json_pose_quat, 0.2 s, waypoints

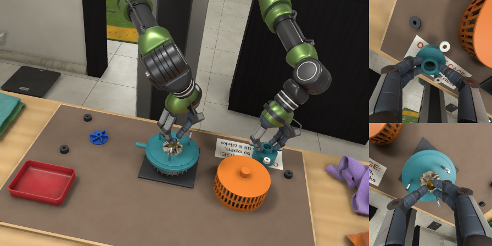R 490 -33 120, 4 -7 -100, 46 -88 8, 9, tips 0 -14 145, 12 12 146, -12 13 147. L 477 235 71, -1 5 -100, 26 -96 -5, 26, tips 0 22 145, 12 -21 146, -12 -21 146. Base. Camera 1149 -153 740, -74 16 -65, 10 99 12
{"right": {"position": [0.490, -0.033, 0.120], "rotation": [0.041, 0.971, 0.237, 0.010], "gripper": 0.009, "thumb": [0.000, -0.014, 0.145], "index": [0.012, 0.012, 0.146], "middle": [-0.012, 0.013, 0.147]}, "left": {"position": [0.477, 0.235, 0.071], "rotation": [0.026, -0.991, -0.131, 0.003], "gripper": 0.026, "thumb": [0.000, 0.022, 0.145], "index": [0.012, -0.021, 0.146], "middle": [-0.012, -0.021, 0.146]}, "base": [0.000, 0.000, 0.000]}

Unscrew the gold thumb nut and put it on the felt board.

{"right": {"position": [0.491, -0.033, 0.120], "rotation": [0.036, 0.998, -0.055, -0.001], "index": [0.012, 0.013, 0.146]}, "left": {"gripper": 0.011, "thumb": [0.000, 0.014, 0.142], "index": [0.012, -0.014, 0.144], "middle": [-0.012, -0.015, 0.144]}}
